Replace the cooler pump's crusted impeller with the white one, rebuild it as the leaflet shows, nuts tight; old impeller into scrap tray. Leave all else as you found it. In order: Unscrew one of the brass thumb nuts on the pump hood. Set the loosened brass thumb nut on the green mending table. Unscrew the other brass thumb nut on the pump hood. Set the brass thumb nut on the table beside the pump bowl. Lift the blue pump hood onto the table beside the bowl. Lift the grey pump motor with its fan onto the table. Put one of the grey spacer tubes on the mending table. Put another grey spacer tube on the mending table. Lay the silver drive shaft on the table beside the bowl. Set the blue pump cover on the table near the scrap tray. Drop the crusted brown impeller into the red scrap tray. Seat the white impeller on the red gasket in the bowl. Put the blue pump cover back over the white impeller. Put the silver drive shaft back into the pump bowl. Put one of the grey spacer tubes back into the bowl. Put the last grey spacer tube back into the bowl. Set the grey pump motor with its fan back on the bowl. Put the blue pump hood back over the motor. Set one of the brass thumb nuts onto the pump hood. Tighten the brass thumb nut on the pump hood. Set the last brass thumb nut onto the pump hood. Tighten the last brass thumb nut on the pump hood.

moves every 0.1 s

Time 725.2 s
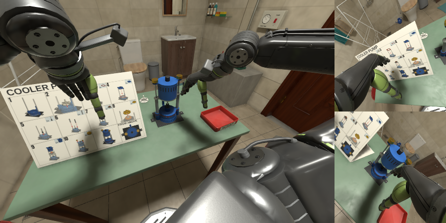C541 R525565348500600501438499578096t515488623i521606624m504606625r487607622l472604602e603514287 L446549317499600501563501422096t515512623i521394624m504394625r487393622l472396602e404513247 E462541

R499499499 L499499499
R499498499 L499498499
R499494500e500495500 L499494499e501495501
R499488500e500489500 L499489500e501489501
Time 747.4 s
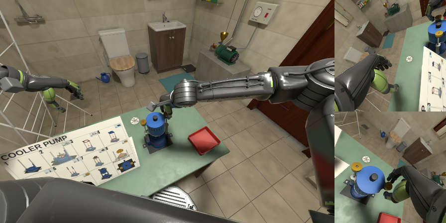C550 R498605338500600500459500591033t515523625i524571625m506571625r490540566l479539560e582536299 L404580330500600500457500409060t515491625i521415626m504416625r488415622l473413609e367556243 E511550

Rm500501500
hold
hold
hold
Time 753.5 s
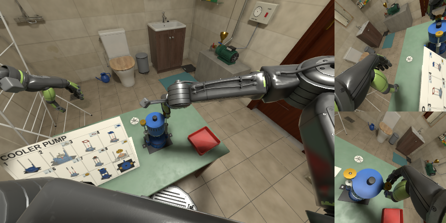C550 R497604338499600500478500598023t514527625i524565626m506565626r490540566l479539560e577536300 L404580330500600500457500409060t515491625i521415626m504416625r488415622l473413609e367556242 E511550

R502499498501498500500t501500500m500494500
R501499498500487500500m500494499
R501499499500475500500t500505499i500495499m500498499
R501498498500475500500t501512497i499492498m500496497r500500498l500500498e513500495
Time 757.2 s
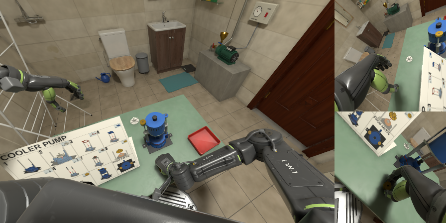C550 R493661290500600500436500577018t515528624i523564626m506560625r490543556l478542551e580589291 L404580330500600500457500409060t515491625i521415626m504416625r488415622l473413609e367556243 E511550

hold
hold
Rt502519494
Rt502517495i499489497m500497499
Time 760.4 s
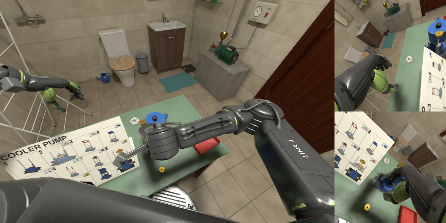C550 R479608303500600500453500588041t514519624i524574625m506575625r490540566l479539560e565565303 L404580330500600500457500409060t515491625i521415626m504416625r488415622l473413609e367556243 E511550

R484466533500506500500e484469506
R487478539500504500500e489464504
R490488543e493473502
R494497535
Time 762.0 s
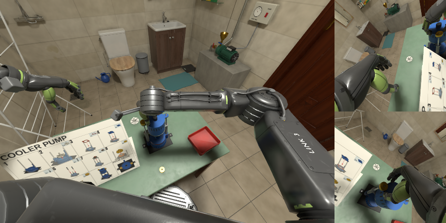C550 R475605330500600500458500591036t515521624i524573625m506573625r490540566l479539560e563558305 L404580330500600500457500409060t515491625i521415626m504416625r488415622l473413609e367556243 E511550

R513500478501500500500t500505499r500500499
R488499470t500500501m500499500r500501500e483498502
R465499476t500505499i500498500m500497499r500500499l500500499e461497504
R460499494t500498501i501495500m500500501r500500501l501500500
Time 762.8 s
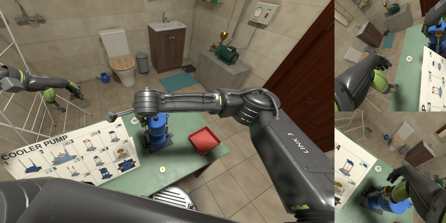C550 R473605329500600500458500591038t520518625i524571625m506571625r490540566l479539560e562558305 L404580330500600500458500409060t515491625i521415626m504416625r488415622l473413609e368556243 E511550

R525499482t494505499m500501500e518498498
R489500471t499502500
R462499476
R458499493i501497500
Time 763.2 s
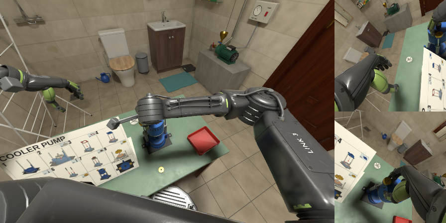C550 R471605322500600501460499591039t515523624i523578626m505575626r490540566l478539560e557558304 L403580330500600500457499410060t515491625i521415626m504416625r488415622l473413609e366556242 E511550

R475499513i500492499m501496499
R511498525i500498500
R539498522e536499498
R541499501t498500500i500501500e536499497
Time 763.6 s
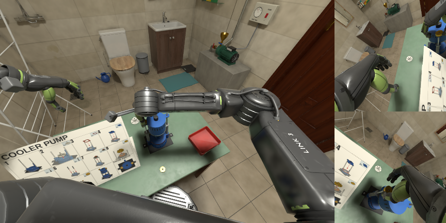C550 R473605329500600500458500591038t520518625i524571625m506572625r490540566l478539560e562558305 L405580330500600500458500409060t515491625i521415626m504416625r488415622l473413609e368556243 E511550

R524500482t494505499e517499498
R489500471t499501500
R463498476
R458498494
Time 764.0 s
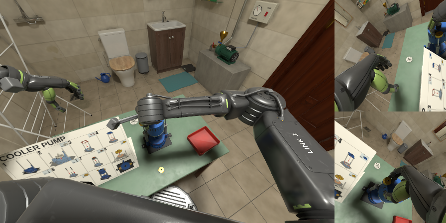C550 R471605322500600501460499591039t515522625i523578626m506575626r490540566l478539560e557558304 L403580330500600499457499410060t515491625i521415626m504416625r488415622l473413609e366556242 E511550

R475499513i501491500
R511498525i500498500
R536499521e531497499
R527499504e519497499
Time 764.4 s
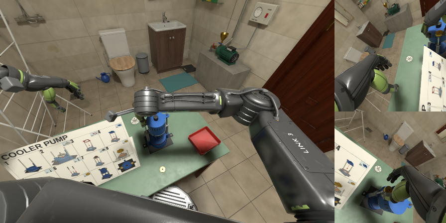C550 R472605329500600500458500591039t520517625i524571625m506572625r490540566l478539560e561558305 L404579330500600500457500409060t515491625i521415626m504416625r488415622l473413609e368556243 E511550

R503499489t494506499
R490499485
Rt500501500
hold
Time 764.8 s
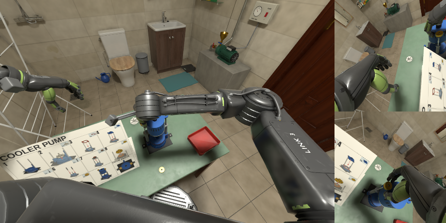C550 R471605325500600500458500591033t514523624i524571625m506572625r490540566l478539560e559558305 L404580330500600500457500409060t515491625i521415626m504416625r488415622l473413609e367556242 E511550

hold
hold
hold
R501498499
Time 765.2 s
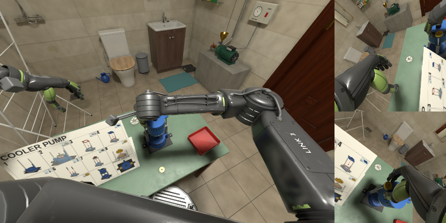C550 R472605326500600501458499591034t515523625i524571625m506572625r490540566l478539560e560558305 L404580330500600500457500410060t515491625i521415626m504416625r488415622l473413609e367556243 E511550

R501498499
hold
hold
hold
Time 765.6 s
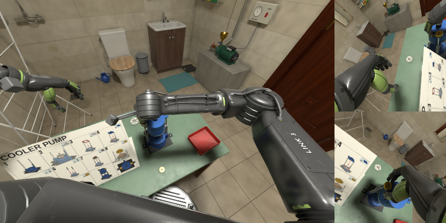C550 R472605326500600501458500591034t515523625i524571625m506572625r490540566l478539560e560558305 L404580330500600500458500409060t515491625i521415626m504416625r488415622l473413609e367556243 E511550

R509499510
R516499517
R519499501
R513499478
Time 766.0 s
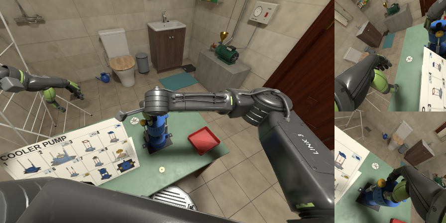C550 R478605327500600500458500591033t515523625i524571625m506572625r490540566l478539560e565558304 L404580330500600500457500410060t515491625i521415626m504416625r488415622l473413609e367556242 E511550

R489499470
R465499476e460498504
R459499494
R475499513i501491499
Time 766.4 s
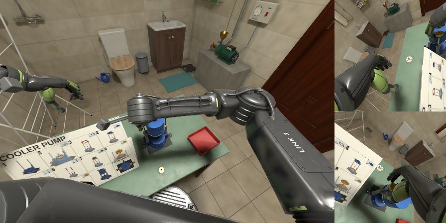C550 R466605323500600500459500591035t515523625i524572625m506573625r490540566l478539560e555558305 L403580330500600500457500410060t515491625i521415626m504416625r488415622l473413609e367556242 E511550

R510498524i500498500
R538498521
R541499501i500501500
R525500482t495505499e518497498
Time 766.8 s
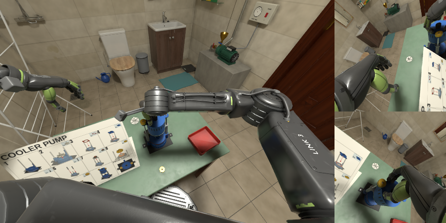C550 R478605327500600501458499591034t515522625i524571625m506572625r490540566l478539560e565558304 L404579330500600500457500410060t515491625i521415626m504416625r488415622l473413609e367556243 E511550

R489500471e485497502
R463499476
R458498494
R475499513t501499500i501491499
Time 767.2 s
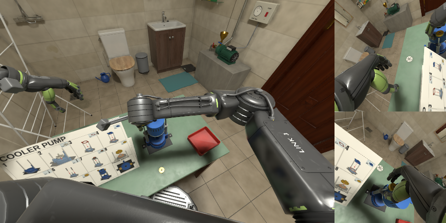C550 R466605323500600500459500591035t514523624i524572625m506573625r490540566l478539560e555558304 L403580330500600500457500409060t515491625i521415626m504416625r488415622l473413609e367556242 E511550

R510498524i500498500m500496499
R538498521m500499500
R542499502t498501500
R524500482t495505499e518498498
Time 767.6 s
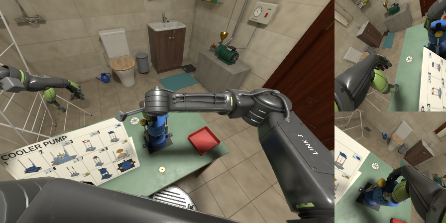C550 R478605327500600500458499591035t515521625i524571625m506571625r490540566l478539560e565559304 L404580330500600500457500410060t515491625i521415626m504416625r488415622l473413609e367556243 E511550

R488500471t499502500
R462499476
R458498494
R475499512i501491499
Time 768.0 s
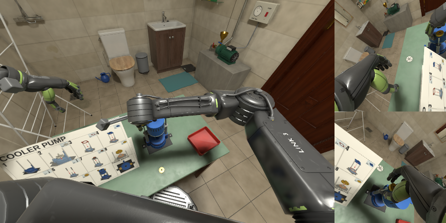C550 R466605323500600500459500591034t515523625i524572625m506573626r490540566l478539560e555558304 L403580330500600500457500409060t515491625i521415626m504416625r488415622l473413609e367556242 E511550

R512498524i500498500
R539498521
R541499502i500501500e534499497
R523500481t496505499e517498498
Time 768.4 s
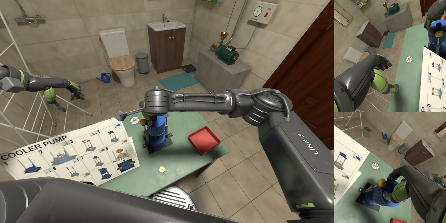C550 R478605327500600501458499591034t515522625i524571625m506571625r490540566l478539560e565558304 L404580330500600500457500410060t515491625i521415626m504416625r488415622l473413609e367556243 E511550

R489500471t499501500e484498502
R463499476
R458498494i501497500
R474499513i501491499
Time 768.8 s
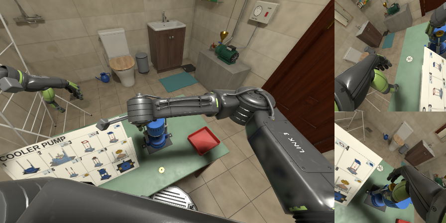C550 R466605323500600500459500591035t515522625i524572626m506573626r490540566l478539560e555558304 L403580330500600500457500409060t515491625i521415626m504416625r488415622l473413609e367556242 E511550

R511498525i500498500
R539498521
R541499501
R522500480e516499498
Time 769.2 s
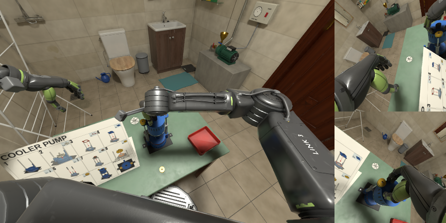C550 R477604327499600500458499591034t515522625i524571626m506571625r490540566l478539560e565559304 L404579330500600500457500410060t515491625i521415626m504416625r488415622l473413609e367556243 E511550

R488500471e483498502
R465499476e462497504
R473499493e474501502
R498499509i500491499e501500500
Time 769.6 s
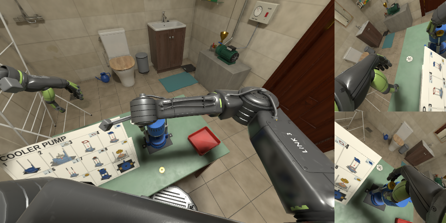C550 R470605322500600501458500591036t515522625i524572626m506574626r490540566l478539560e558558304 L404580330500600500458500409060t515491625i521415626m504416625r488415622l473413609e368556242 E511550

R511499513i500498500m500494499e509501499
R509499506e503500500 Le500500500
Ri500501500m500499500
Rm500501500
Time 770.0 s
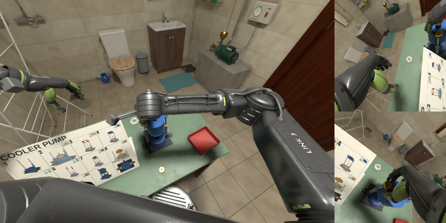C550 R472605326500600500458500591033t515522625i524571626m506571625r490540566l478539560e560558305 L404580330500600500457500410060t515491625i521415626m504416625r488415622l473413609e367556243 E511550

Rm500501500
hold
R500498498
R500499498
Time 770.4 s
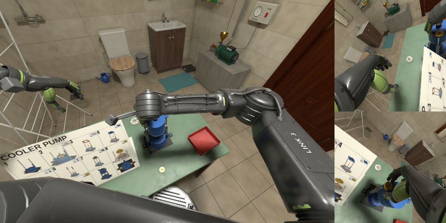C550 R472605325500600501458500591034t515522625i524571625m506571625r490540566l478539560e560558305 L404580330500600500458500409060t515491625i521415626m504416625r488415622l473413609e367556243 E511550

R499499499
R500499499
hold
hold
R501499499500512500500t500506500i500495500m500495500
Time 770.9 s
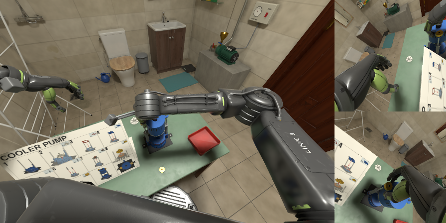C550 R471605325500600500458500591034t515522625i524571625m506571625r490540566l478539560e559558305 L404580330500600500457500410060t515491625i521415626m504416625r488415622l473413609e367556243 E511550

R501499499500522500500
R500499498500516500500t500506500i500495500m500495500
Rt500506500i500494500m500495500
Rt500501500i500499500m500495500
